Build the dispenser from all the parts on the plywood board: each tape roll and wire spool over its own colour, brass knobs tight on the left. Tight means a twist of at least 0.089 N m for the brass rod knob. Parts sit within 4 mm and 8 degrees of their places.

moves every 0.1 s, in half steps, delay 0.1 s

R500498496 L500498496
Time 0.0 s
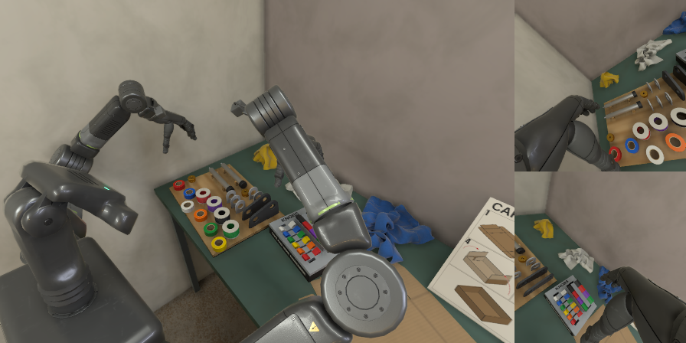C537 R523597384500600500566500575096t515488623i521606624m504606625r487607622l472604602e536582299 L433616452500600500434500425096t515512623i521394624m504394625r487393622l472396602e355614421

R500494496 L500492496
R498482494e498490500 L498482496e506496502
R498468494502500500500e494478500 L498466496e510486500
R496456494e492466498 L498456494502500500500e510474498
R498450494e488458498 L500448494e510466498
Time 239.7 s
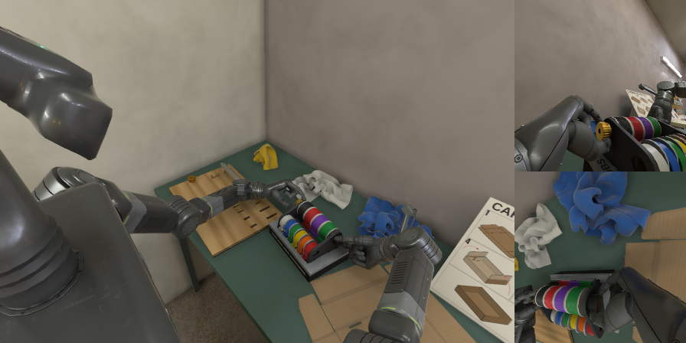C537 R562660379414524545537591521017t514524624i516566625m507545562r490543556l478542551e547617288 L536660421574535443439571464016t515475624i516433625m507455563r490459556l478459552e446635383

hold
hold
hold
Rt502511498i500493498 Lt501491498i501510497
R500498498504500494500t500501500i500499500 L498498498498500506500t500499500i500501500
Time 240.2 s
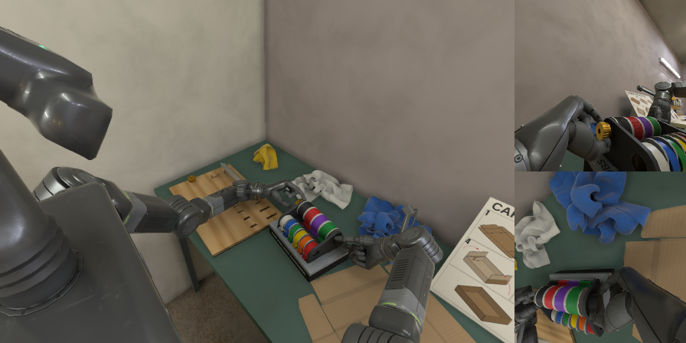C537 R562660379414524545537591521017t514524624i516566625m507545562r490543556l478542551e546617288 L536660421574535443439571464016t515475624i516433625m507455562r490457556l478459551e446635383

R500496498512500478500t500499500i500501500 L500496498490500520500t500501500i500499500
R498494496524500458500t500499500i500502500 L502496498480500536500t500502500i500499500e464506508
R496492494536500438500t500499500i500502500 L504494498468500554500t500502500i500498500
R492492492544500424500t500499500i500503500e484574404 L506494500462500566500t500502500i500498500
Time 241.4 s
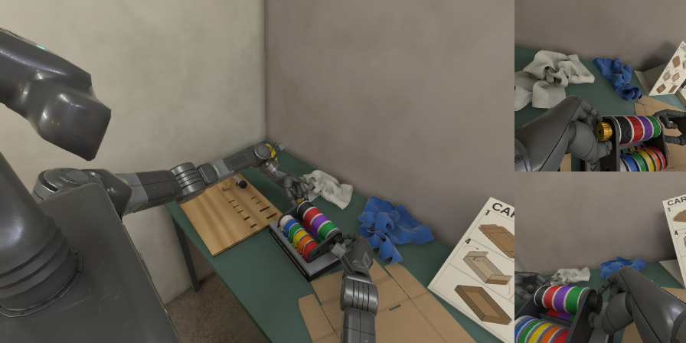C537 R560659379474555579583470548024t515520624i515572625m507545569r490541562l478540556e529647254 L536660422523544413423453456023t515479624i515427626m506457571r490459563l478460556e454613398

R498498498m500499504r500500502l500500502 Lm500500502r500500502l501500502
Rr500500502 Lr500500502
Rr500500502 Ll501500501
Rt500504501i500497501l501500502 L500498498500500500500t500496500i499505500l500501501
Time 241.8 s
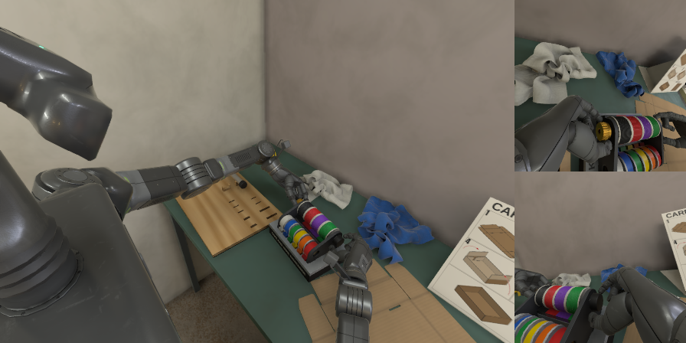C537 R560659379476554581582466547024t515520624i515573625m507544573r490540565l478539558e528647253 L536660422522543413425450457023t515479624i515427626m506457574r490459565l479460559e454613398

Lt500495500l500501501
Rt500504500i500496500 Li500506500
Rt500505500i500493500 Lt500501500i500507500
Rt500505500 Li500507500
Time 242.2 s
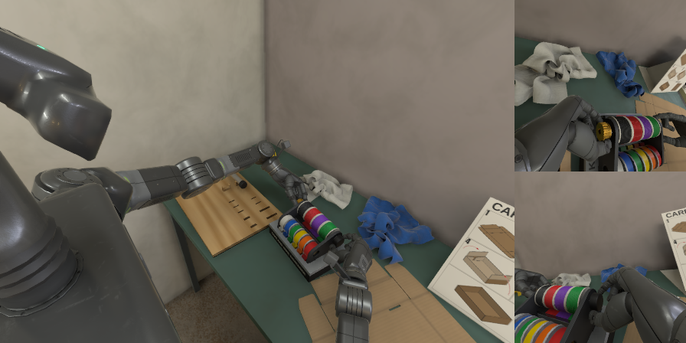C537 R560659379476554581582466547018t515524625i515570626m507544574r490541566l479539560e528647253 L536660422521543412425450457018t515477624i515431626m506457574r490459566l479461560e455612398

Rt501500500i500498500 Lt501496499i501504499
Rt501506498i502493498r500500499l500500499 Lt501488498i501509497m500500498r500500498l500500498
Rt501513496i502487496m500500497r500500497l500500497 Lt502482496i503514495m500500497r500500497l501500497
Rt501518495i502482495 L498496496t502481496i503516495
Ri502483495m500500497r500500497l501501497 Li503517495m500500497r500500497l501499497
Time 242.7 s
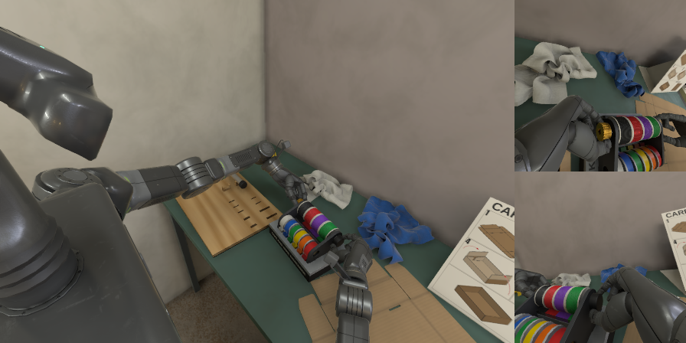C537 R560659379476554581582466547015t515526624i515568625m507544572r490541564l478539558e528647253 L537660422521543412425450457016t515476624i516434625m506456572r490459564l479461557e454613398

R502496498496500508500i503482495m500500497r500500497l501501498 L498496496504500494500i502517495m500500497r500500497
R504496500486500526500m500500497l501501498 L498496496514500476500m500500497l501500498
R506496502472500550500m500500497r500500497l500500498 L496494494526500456500m500500497r500500497l500500498
R508498502458500572500i502483495m500500497l500500498 L494494492538500436500
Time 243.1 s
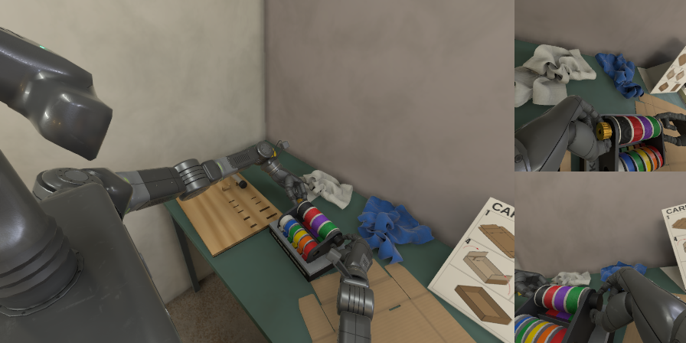C537 R561659379470556577585478548015t515526624i516567625m507544568r490541561l479540555e532645255 L536660422526546415420461454016t515476624i516434625m506456568r490460561l479460555e447619397

R510500504450500586500 L492494492544500424500t502482495m500500497r500499497l500500498
R512502504446500592500i502484495m500500497r500501497l500501498 L492496492546500418500
R510504504448498592500 L492498492544500420500m500500497r500499498l500499498
R510506502450498586500 L492500492542500424500
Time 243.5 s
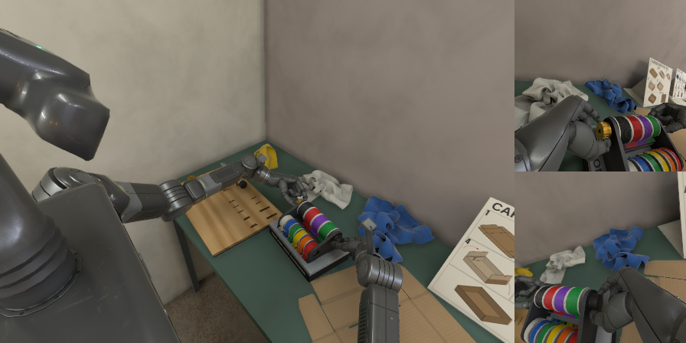C537 R561660379439552559579542545016t514524624i516566625m507544565r490541558l478541552e543634268 L536660421550550429414517451015t515475624i515433626m506456565r490459558l479460552e437633388

R508506502454500580500t503519495i501486496m500501498r500501499l500501499 L492500494540500430500
R506506500460500566500 L494500494534500440500m500499499r499499499l500499499
R504504498468500554500 L496500494528500452500
R502502498480500532500t504520495i502487496r500501499 L496498494518500470500
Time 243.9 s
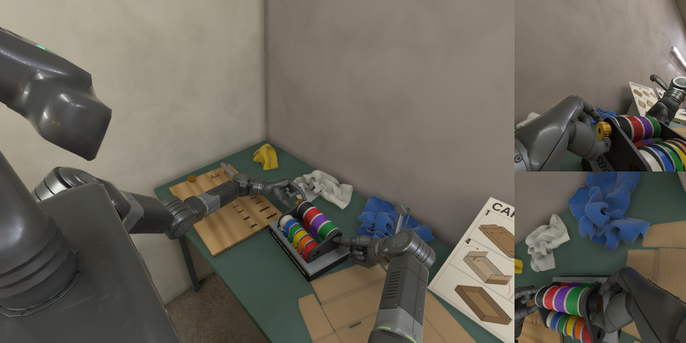C537 R562660380417530547545585526016t513524624i515565625m507545563r490542557l478542551e547620285 L536660421571539441433563461015t515475624i515433626m506456563r490458556l478459551e444636383

hold
hold
hold
hold
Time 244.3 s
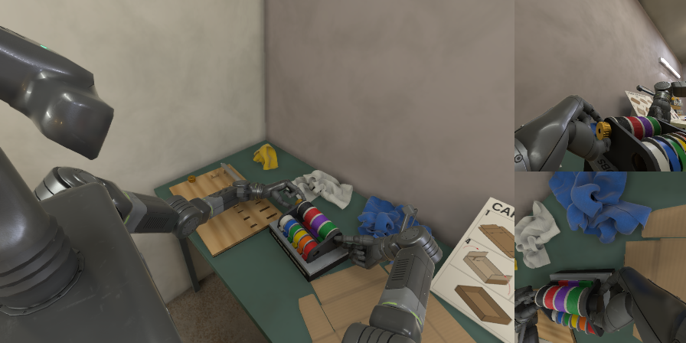C537 R562660380414524545536591521016t513524624i515566625m507545563r490543556l478542551e547617288 L536660421575535443440571465016t515475624i515433626m506455563r490458556l478458551e445635383

R500498496502500498500t503511498i501493498 L500498496498502502500t501491498i501510497
R500498496504500494500t500501500i500499500 L500498498496502506500t500499500i500501500
R500498496512500478500t500499500i500501500 L500496498490500520500t500501500i500499500
R500494496522500458500t500498500i500501500 L502494498480500538500t500502500i500499500e460510506
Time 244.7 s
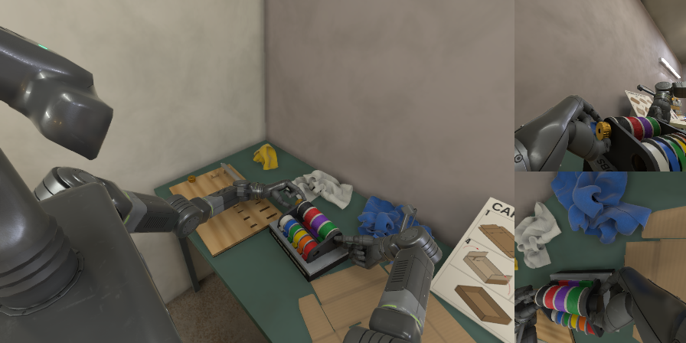C537 R562660380415528546541588524019t513522625i515567625m507545563r490543556l478542551e547620286 L536660421572537442436567463018t514476624i515431626m506455563r490458556l478458551e444635383

R496492494536500438500t500499500i500502500e494568414 L504494498470500556500t500502500i500498500
R492492492544500426500t500499500i500503500 L506494500462500566500t500502500i500498500
R490492492550500416500t499498500i500503500 L506496502458500574500t500504500i500495500m500501504r500502502l500501501
R488492492554500410500t499498499 L508496504454498580500t500502500i500497500m500500506r500502506l501502505
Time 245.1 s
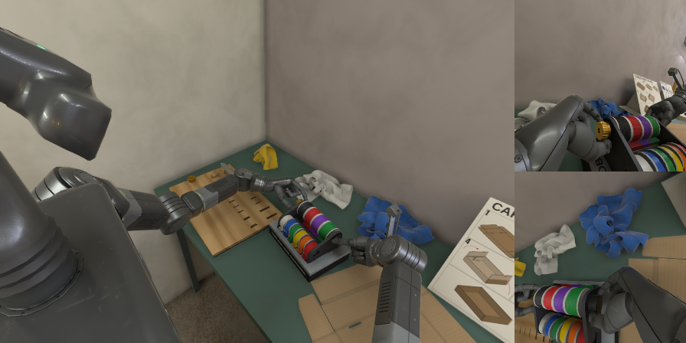C537 R562660379434550556575551542022t514520625i515570625m507545563r490543556l478542551e544633268 L536660421553548431416525452022t514478624i515428626m506456564r490458556l478459551e437633389

R488492492556500408500t500499499i500502500m500499503r500499502l500499501 L508496506454498582500t501501500m500500506l500501504
R486494492554500410500t501500500i500502500m500499507r500497503l501498505 L508498504454498582500m500500506l501502504
R488496492546500424500t501501500m499499508r500498506l500499503 L506498502460500570500m500501505r500500502l501501504
R490498492536500440500i500502500m499500506r500499504l501498505 L504498500470500554500m500500502r500500502l501501504
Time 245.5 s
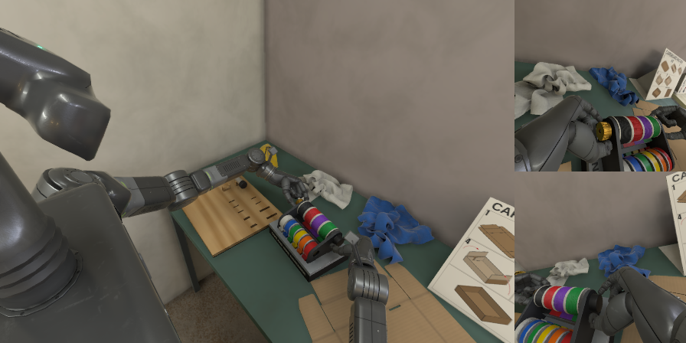C537 R561659379467557575586485549024t514519624i515572625m507543569r490540559l478540554e534644255 L536660422528547416419465453023t515480624i515426626m506456572r490460562l479461556e447619397

R496500494522500464500t501501500m500500505l501499504 L502498498482500532500m500500502r500500502
R498500496510500484500m500500502r500500502 L500496498m500500502r500500502
Rm500500502r500500502l500500502 Lr500500502
Rr500500502l500500502 Lr500500502
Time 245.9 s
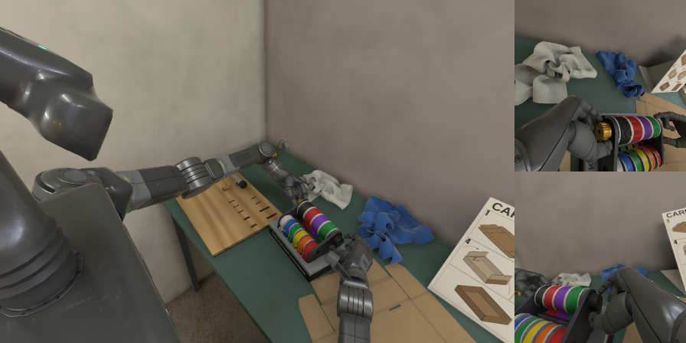C537 R560659379476554581581466547024t515520624i515574625m506543573r490540563l479539558e529647253 L536660422521543412425450457023t515480624i515426626m506457574r490460565l479461559e454613398

Rr500500502
Rt500504500i500497500m500500501r500500502 Lt500496500i500507499
Ri500496500r500500502 Lt500495500
Rt500504500 Li500507500
Rt500504500i500496500 Lt500501500i500504500
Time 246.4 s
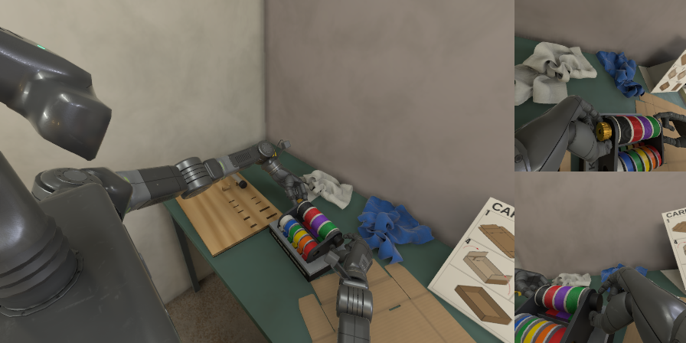C537 R560659379476554581582466547019t515523624i515571625m506543574r490540566l479539560e529647253 L536660422521543412425450457018t515477624i515432625m506457574r490460566l479461559e454613398

Ri500496500 Lt500496499i500504499
Rt500499500 Lt501488498i502510497m500500497r500500497l500499498
Rt501504499i501496499l500500499 Lt501482496i502515495l501500497
Rt501511498i501490498m500500498r500500497l500500497 Lm500500497r500500497l501500497
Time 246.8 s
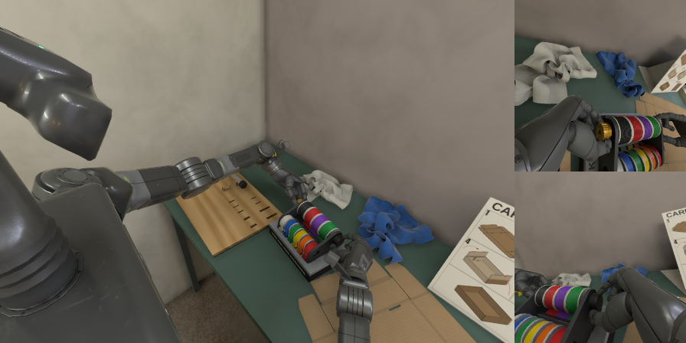C537 R560659379476554581582466547017t515524624i515569625m506543574r490540566l479539560e529647253 L536660422521543412425450457016t515476624i516434625m506457572r490460564l479461558e454613398

Rt502518496i502485496m500500497 Lt501482495i502516495m500500497r500500497l501499497
Rm500500497r500500497l501500497 Lm500500497r500500497l501500497
R500498498496500508500t501517495i502484495m500500497r500500497l501501498 L498496498504500494500m500500497r500500497l500500498
R504498500486500526500m500500497r500500497l501501498 L498496496514500476500m500500497r500499497l500500498
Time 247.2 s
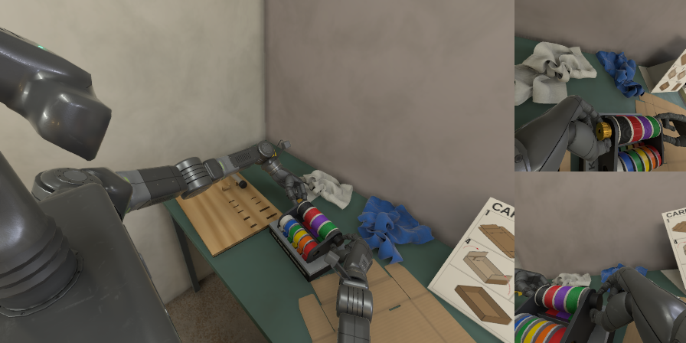C537 R560659379475554580582468547014t515526624i515568625m506543570r490540562l479540556e530646253 L536660422522544413424451457015t515475624i515434625m507457569r490460560l479461554e454613398

R506498502472500550500i502484496m500500497r500500497l500500498 L496496496526500456500
R510498504458500572500m500500497r500500497l500500498 L492494494538500436500m500500497r500499497l500499498
R512502504450500584500 L492494492542500424500
R512504504446500592500m500500497r500501497l500501498 L492496492546500418500e448572452
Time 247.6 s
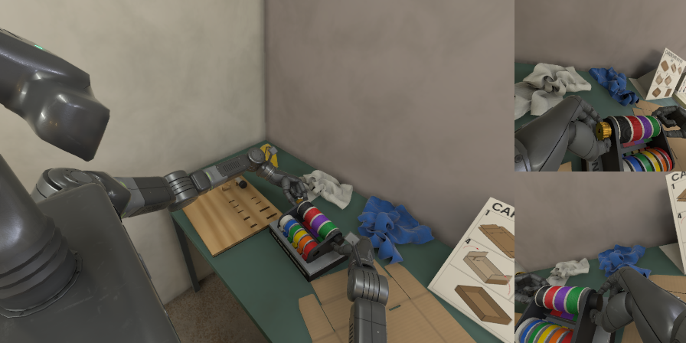C537 R561659379451556567586517549015t515525624i515566625m506543567r491540559l479540554e540639260 L536660421540550423413494451015t515475624i515433625m507457565r490459557l479460552e440627394

R510506504446500590500 L492498494544500420500t502484496m500499498r500499499l500499499e480558450
R508506502448500586500 L492500494542500424500e508542452
R508508502452500580500t503519495i502488496m500501498r499501499l500501499 L492500494540500428500
R506508500460500568500 L494500494534500440500m500499499r499499499l500499500
